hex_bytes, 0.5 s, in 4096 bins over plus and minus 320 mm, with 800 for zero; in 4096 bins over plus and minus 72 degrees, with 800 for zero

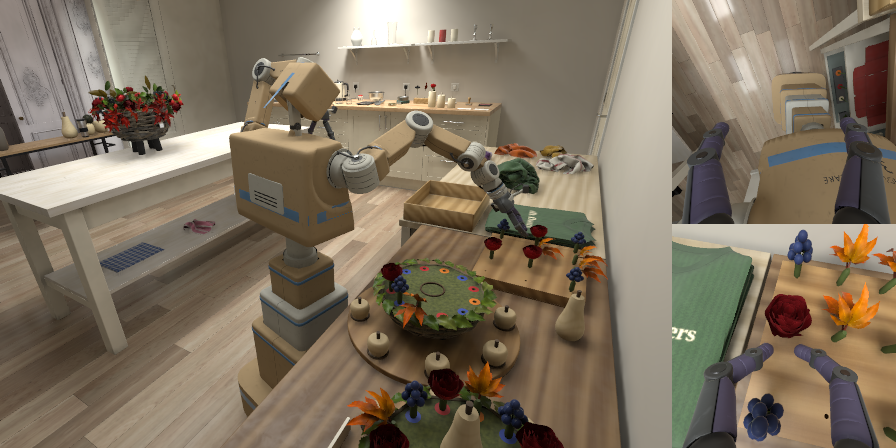R 604 565 1133, 57 79 -23, -37 0 -93, 23, tips 0 -20 145, 0 20 146. L -71 333 1493, 0 100 0, 70 0 -72, 126, tips 0 75 146, 0 -74 147. Base. Camera 648, -2 42 91, 100 4 0

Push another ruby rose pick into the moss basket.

8078028137FC7FB7FAD12800800800800800800800800800800800800000800800800800800800800800800
